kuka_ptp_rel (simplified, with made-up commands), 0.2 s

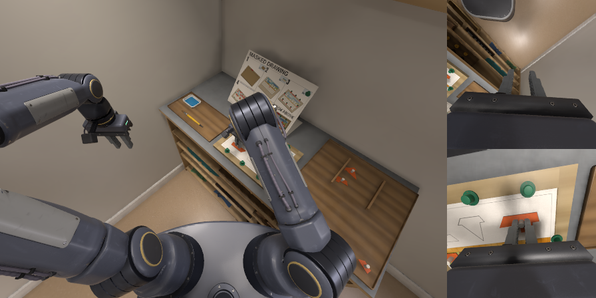R joints -33 74 -41 73 27 48 46, 566 -74 33, 0 0 -100, 74 67 0, 12. L joints 21 9 11 104 -24 66 0, 397 338 272, 0 0 -100, -1 100 0, 30. Torso joints 566. Base. Head 0 56. Camera 44 2 768, 56 0 -83, 0 -100 0

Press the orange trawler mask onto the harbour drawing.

R: PTP_REL {A1 0.04, A2 0.26, A3 0.08, A4 -0.15, A5 0.05, A6 -0.10, A7 0.08}
R: GRIP(25.5)
